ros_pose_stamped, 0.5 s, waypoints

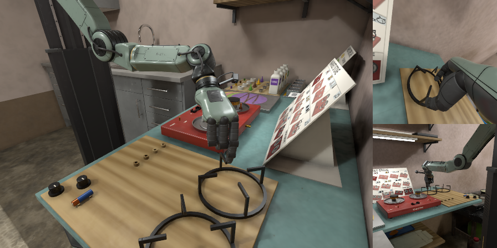R 617 450 92, 15 -2 -99, 99 -9 15, 37, tips 19 18 148, 20 95 150, 8 52 90, -13 48 80. Base. Camera 1005 258 373, -88 21 -43, 26 97 -4
pose: {position: {x: 0.6168, y: 0.4497, z: 0.0925}, orientation: {x: 0.736, y: 0.673, z: 0.049, w: 0.056}}
gripper: {position: 0.0366}
thumb: {thumb_x: 0.0194, thumb_y: 0.0178, thumb_z: 0.1484}
index: {index_x: 0.0198, index_y: 0.0948, index_z: 0.1495}
middle: {middle_x: 0.0078, middle_y: 0.0522, middle_z: 0.0896}
ring: {ring_x: -0.0134, ring_y: 0.0485, ring_z: 0.0797}
base: {forward: 0.0000, left: 0.0000, turn_left: 0.000}

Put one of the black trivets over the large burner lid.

pose: {position: {x: 0.6168, y: 0.4496, z: 0.0698}, orientation: {x: 0.736, y: 0.673, z: 0.049, w: 0.056}}
thumb: {thumb_x: 0.0194, thumb_y: 0.0177, thumb_z: 0.1484}
middle: {middle_x: 0.0078, middle_y: 0.0522, middle_z: 0.0900}
ring: {ring_x: -0.0134, ring_y: 0.0485, ring_z: 0.0796}
base: {forward: -0.0001, left: 0.0000, turn_left: 0.000}
